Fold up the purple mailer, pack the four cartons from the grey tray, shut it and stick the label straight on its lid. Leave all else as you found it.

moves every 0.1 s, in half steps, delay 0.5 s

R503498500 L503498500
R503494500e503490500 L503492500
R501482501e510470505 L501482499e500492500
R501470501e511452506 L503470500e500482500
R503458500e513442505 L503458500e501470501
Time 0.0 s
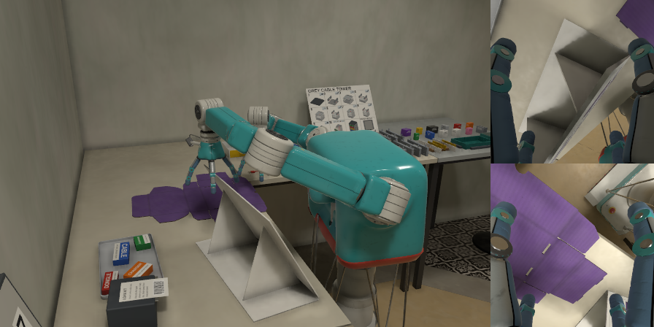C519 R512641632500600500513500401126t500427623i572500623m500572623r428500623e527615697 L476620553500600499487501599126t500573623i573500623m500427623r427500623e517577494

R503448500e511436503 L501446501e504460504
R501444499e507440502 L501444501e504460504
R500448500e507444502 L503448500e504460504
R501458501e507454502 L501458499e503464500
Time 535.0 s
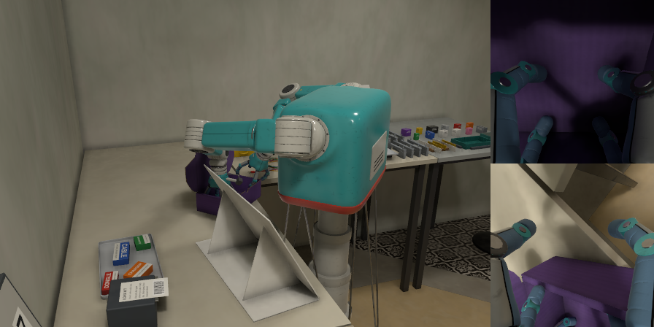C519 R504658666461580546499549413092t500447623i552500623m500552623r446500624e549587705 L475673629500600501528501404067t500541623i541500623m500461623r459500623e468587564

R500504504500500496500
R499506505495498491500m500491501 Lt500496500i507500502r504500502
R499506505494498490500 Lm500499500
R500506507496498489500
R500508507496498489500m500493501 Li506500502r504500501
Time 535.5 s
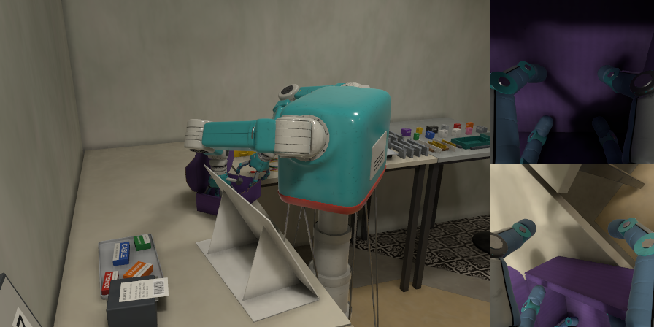C519 R504658666459578547498551414092t500447623i552500623m500553623r447500623e549588705 L475674629499600500528501404067t500541623i541500623m500461623r459500623e468587564

R500508507493498488500m500494501
R500512507493496488500m500495501e502490503 Lr504500501
R500514507495496487500 Li505500501
Rm500497500r504500501 Lt500500501
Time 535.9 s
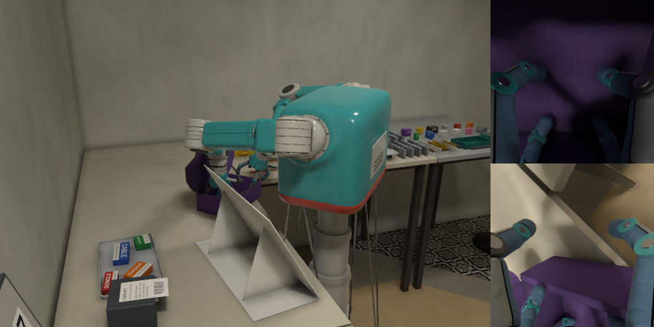C519 R503658666463582543501547412090t500447623i552500623m500551623r447500623e549587705 L475673629499600500528501404065t500539623i541500623m500460623r460500623e468587564

Li504500501
R502506508m500498500r507500502
Rm500499500r508500502 Lt500501500
Rr509500502 Li503500502
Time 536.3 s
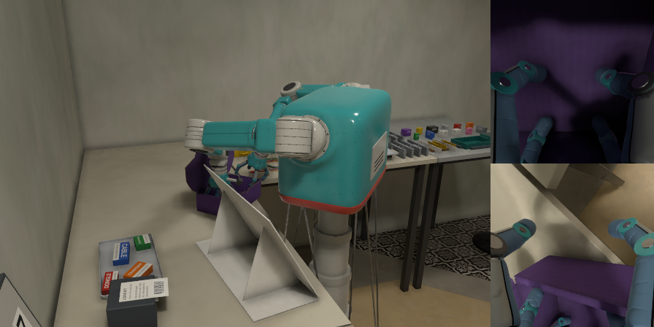C519 R503660666469587537507541409089t500447623i552500623m500549624r443500622e550585706 L475673629499600501528501404065t500538623i541500623m500460623r460500623e468587564

Rm500500499r510500502
R501504506m500501500r511500502 Lt500502500i502500502
R499496503507496503500m500501500r512500502
R496486500508490509500m500501500r512500502 Li502500501
R496482500501492502500m500501500r511500501 Lr505500500
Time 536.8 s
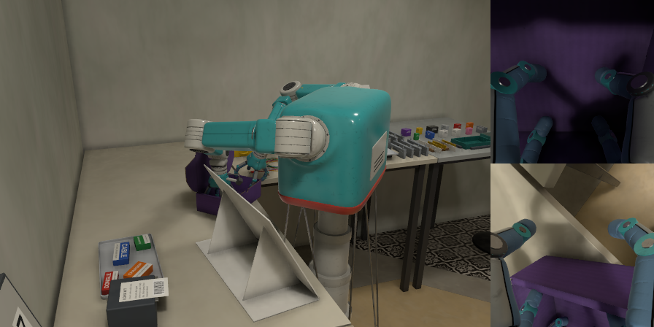C519 R503660666469588537508541409089t500447623i552500623m500550624r442500623e550584706 L475673629499600501528501404065t500538623i541500623m500460623r460500623e468587565

R497482502491498489500 Lt500501500i502500501
R495484503485502483500r500500499
R494484501483502482500r494500499 Li501500501
R495486503482502481500r493500499
R495488503481500479500m500501500
